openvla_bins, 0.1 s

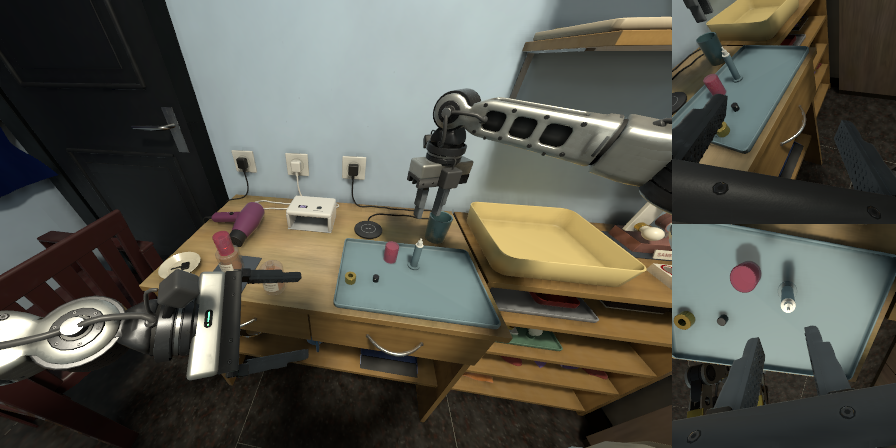R 209 -30 512, 0 81 59, 97 -14 19, 36. L -58 126 317, 89 8 45, 16 86 -47, 93. Base. Head -17 36. Camera 1214, 0 -81 -59

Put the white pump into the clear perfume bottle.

130 135 134 128 128 128 83 124 133 145 123 112 109 216 128 128 128 128 128
